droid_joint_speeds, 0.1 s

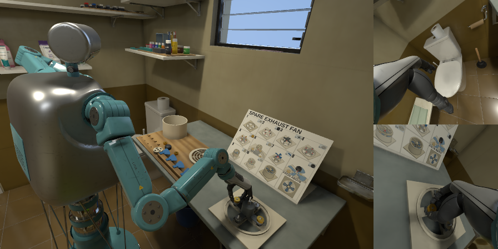R joints -7 41 25 111 17 -83 50, 378 -562 47, 1 0 -100, 56 -83 0, 20, tips 14 28 125, 24 64 125, 6 63 124. L joints 28 112 -45 136 46 -48 86, 366 446 157, 0 0 -100, -91 -42 0, 96, tips 15 12 123, 21 -106 124, 4 -106 125. Torso joints 316. Base. Camera -194 -767 627, 69 59 -42, 66 -75 4

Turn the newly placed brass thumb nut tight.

[0.00, 0.00, 0.00, 0.00, 0.00, 0.00, 0.00, 0.76, 0.000, 0.000, 0.000, -0.002, 0.012, -0.002, 0.000, 0.000, 0.000, 0.00, 0.00, 0.00, 0.00, 0.00, 0.00, 0.00, 0.00, 0.000, 0.000, 0.000, 0.000, 0.000, 0.000, 0.000, 0.000, 0.000, 0.000, 0.000, 0.000, 0.00]
